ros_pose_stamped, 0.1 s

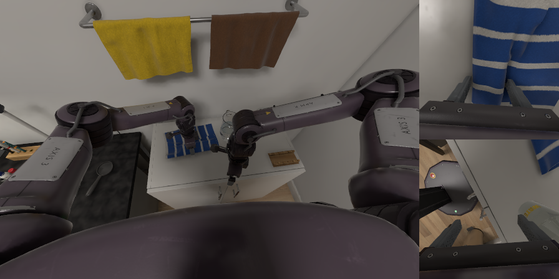R 328 -130 458, 0 1 -100, 94 -34 -1, 110. L 512 48 373, -4 0 -100, 99 12 -4, 69. Base. Camera 126 -9 1040, 53 -6 -84, -11 -99 0
right_pose: {position: {x: 0.3282, y: -0.1305, z: 0.4583}, orientation: {x: -0.819, y: -0.574, z: 0.000, w: 0.004}}
right_gripper: {position: 0.1099}
left_pose: {position: {x: 0.5115, y: 0.0477, z: 0.3727}, orientation: {x: -0.664, y: -0.748, z: 0.014, w: 0.013}}
left_gripper: {position: 0.0685}
base: {forward: 0.0000, left: 0.0000, turn_left: 0.000}

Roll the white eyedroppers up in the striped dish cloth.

right_pose: {position: {x: 0.3282, y: -0.1304, z: 0.4583}, orientation: {x: -0.819, y: -0.574, z: 0.000, w: 0.004}}
left_pose: {position: {x: 0.5115, y: 0.0472, z: 0.3739}, orientation: {x: -0.664, y: -0.748, z: 0.006, w: 0.009}}
left_gripper: {position: 0.0725}
base: {forward: -0.0001, left: 0.0000, turn_left: 0.000}
